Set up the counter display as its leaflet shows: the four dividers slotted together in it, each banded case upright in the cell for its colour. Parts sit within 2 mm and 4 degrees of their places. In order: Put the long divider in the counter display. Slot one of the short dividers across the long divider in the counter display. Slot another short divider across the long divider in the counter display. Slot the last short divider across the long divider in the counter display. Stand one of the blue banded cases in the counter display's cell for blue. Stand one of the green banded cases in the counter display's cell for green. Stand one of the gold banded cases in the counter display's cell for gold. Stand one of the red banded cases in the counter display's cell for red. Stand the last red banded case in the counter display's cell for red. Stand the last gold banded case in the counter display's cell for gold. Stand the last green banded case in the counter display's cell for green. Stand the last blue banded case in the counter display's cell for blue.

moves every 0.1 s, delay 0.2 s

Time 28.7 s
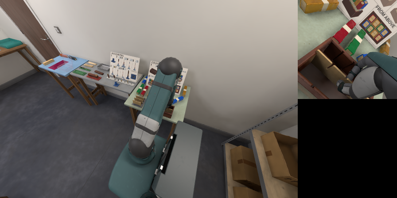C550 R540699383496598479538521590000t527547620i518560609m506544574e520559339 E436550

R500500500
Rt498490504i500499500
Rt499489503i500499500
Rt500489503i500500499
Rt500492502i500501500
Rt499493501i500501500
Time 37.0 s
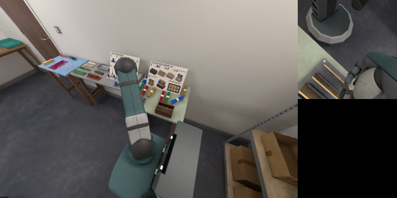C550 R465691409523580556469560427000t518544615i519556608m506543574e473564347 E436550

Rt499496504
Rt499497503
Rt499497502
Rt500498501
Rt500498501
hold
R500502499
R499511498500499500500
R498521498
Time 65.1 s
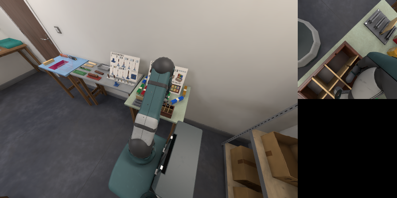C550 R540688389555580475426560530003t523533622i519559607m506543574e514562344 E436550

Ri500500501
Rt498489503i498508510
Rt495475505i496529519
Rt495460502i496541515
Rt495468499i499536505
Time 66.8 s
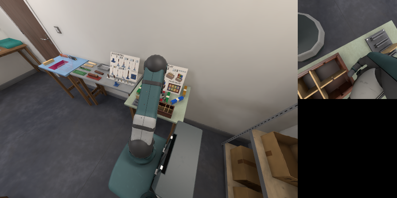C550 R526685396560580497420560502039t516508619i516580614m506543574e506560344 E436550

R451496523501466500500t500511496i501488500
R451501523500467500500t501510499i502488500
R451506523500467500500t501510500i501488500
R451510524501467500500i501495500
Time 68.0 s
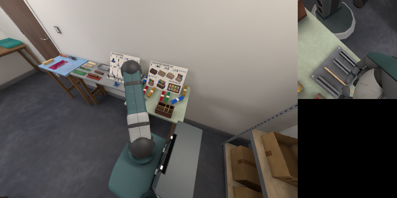C550 R472690423524580556469560427001t517534606i519555607m506543574e478570353 E436550

R500500500t501509494i502491494m500500497
Rt501497508i500501500m500501500
Rt500508508m500500501
Rt500508508m500500502
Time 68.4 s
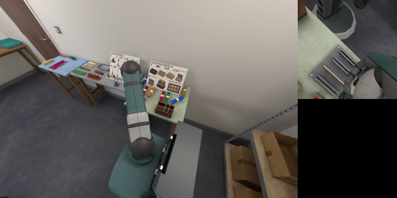C550 R472690424523580556469560426000t518539605i520552605m506543572e477571353 E436550

Rt499504507
Rt499498507
Rt499496506
Rt499496504
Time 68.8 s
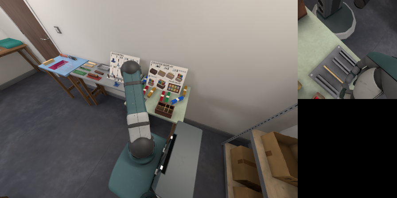C550 R472690424523580556469560427000t517543616i519557608m506543574e477571353 E436550

Rt499497503
Rt499497503
hold
Rt500498502
Rt500498501
hold
R500501500
R500509501
R499517501500499500500
R499520501t501500500
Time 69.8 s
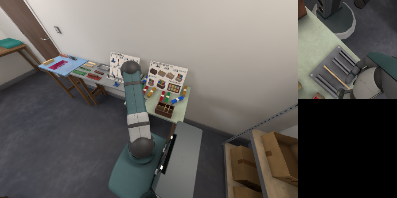C550 R472690424523580556469560427000t516535624i519557608m506543574e477571353 E436550

R499518501
R501513502
R502509504
hold
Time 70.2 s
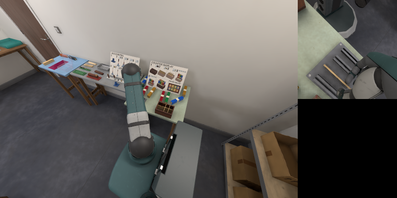C550 R471698424523580556470560426000t516535624i519557608m506543574e477576356 E436550

R501502501
hold
hold
R500500501t500496500
hold
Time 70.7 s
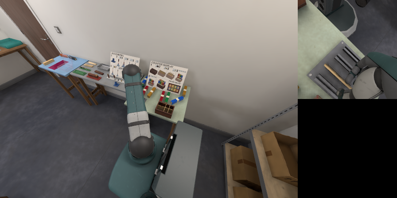C550 R472700425523580556470560426000t517535624i519557608m506543574e477578357 E436550

Rt501509498
Rt502509498
Rt502511496
Rt502511496
Rt502510496
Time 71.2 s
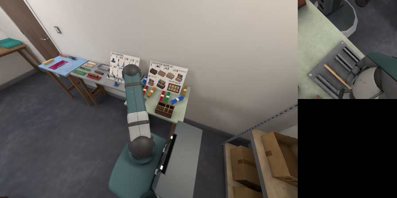C550 R472700425523580556470560426000t518539623i519557608m506543574e477578357 E436550

Rt503510496
Rt502510495
Rt502509496
Rt501508496
hold
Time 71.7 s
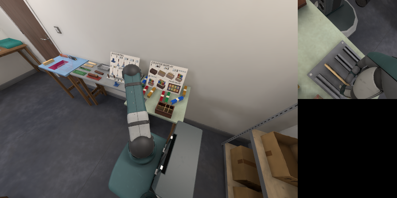C550 R472700425523580556470560426000t519547620i519558607m506543574e477578357 E436550

hold
R500497500
R500493500
R500487500
R500480500
R500468500
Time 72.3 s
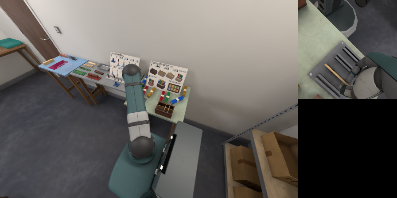C550 R472698425523580556470560426000t519547619i519559608m506543574e477576356 E436550

R501459500500502500500
R508457496500506500500
R516463490501512500500
R526477485501519500500
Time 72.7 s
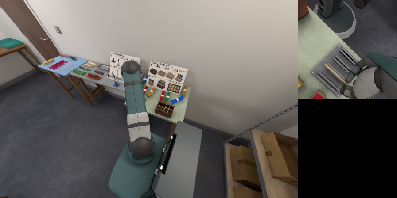C550 R472684425524580556468561427000t519547619i519559608m506543574e478567351 E436550

R533491481501524500500
R537500481501526501500
R537501481501527501500
R536500480501527501500
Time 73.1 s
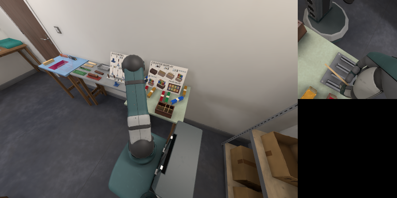C550 R482676419536579550452561437000t519547619i518559608m506543574e483560346 E436550

R536499480501527501500
R535500481501527501500
R535500482501527501500
R535500482501527501500
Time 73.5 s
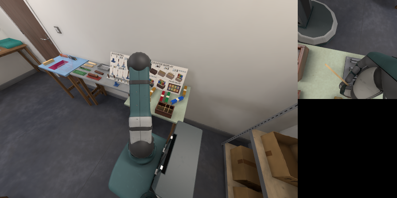C550 R500676410553578532429562465000t519547619i518559608m506543574e492555342 E436550

R535500482501527501500
R535500482501527501500
R535499484501526501500
R534499484501526501500
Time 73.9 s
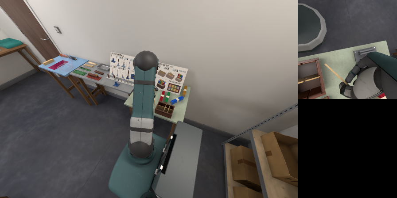C550 R515676401561579511421561496000t519547619i518559608m506543574e499553339 E436550

R532500484502525501500
R526503487502520501500
R519505491501514501500
R510504495500507500500
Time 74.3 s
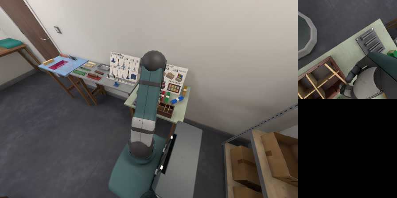C550 R528676394560580490424560526000t519547619i518559608m506543574e505552337 E436550

hold
hold
R500500500500500500500
R500501501
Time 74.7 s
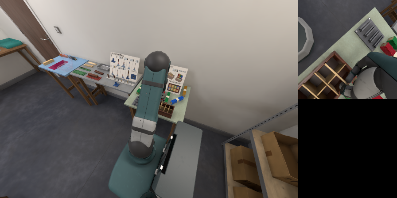C550 R532678392558580485427559533000t519547619i518559608m506543574e507553337 E436550

R499504501500502500500
R499507501500503500500
R499506501
hold
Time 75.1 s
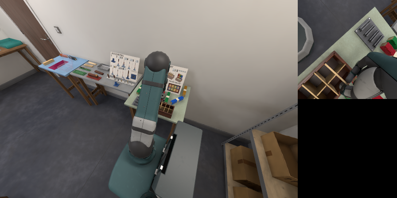C550 R532678392558580484427559534000t519547619i518559608m506543574e507553337 E436550

hold
hold
R500502499
R500504499
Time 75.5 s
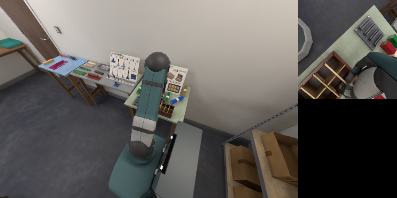C550 R532680392557580483428559535000t519547619i518559608m506543574e507554338 E436550

R500506499
R500506500
R500506500
R500506500
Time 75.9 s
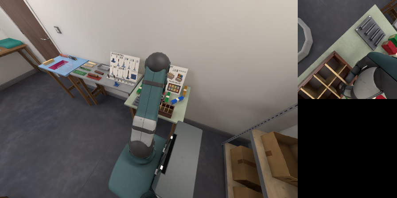C550 R532682392557580483428559535000t519547619i518559608m506543574e507555339 E436550

R499504499
R499503497
R499503497
R500503498
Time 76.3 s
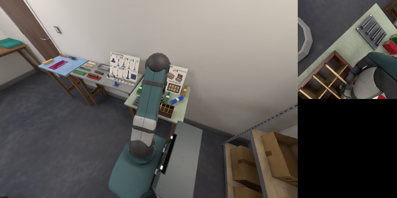C550 R531683392557580483428559535000t519547619i518559608m506543574e508556340 E436550

R500504500
R500504500
R500504500
R500504500
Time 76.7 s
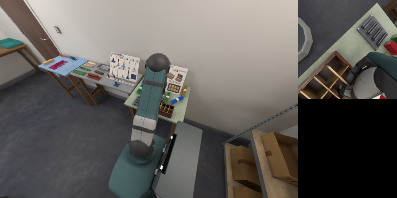C550 R531685391557580483428559535000t519547619i518559608m506543574e508556340 E436550

hold
hold
hold
R501496500
R501492500
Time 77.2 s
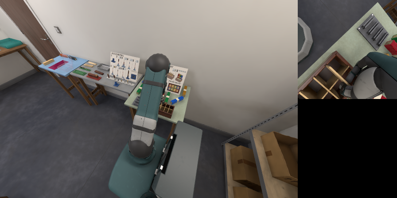C550 R531686392557580483428559535000t519547619i519559608m506543574e508557341 E436550

R501491499502500500500
R500493498503500499500
R500494498504500499500
R500495498504500499500
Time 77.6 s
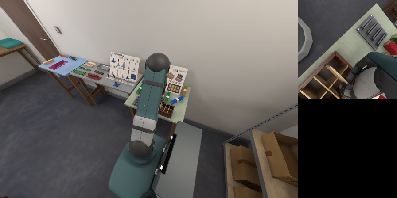C550 R531683391558580484428559536000t519547619i518559608m506543574e507555339 E436550

R499499499
R498502499
R498502500501500500500
hold
